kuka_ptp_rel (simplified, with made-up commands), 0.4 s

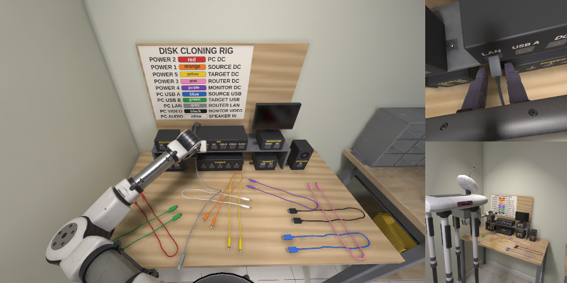R joints -77 76 81 115 -51 -74 -46, 803 186 186, 66 12 -75, 18 -98 1, 26. Torso joints 674. Base. Camera 255 14 679, 78 13 -61, 16 -99 0

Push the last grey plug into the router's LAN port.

PTP_REL {A1 -6.12, A2 -0.06, A3 -1.58, A4 10.23, A5 -1.84, A6 -4.39, A7 -2.18}
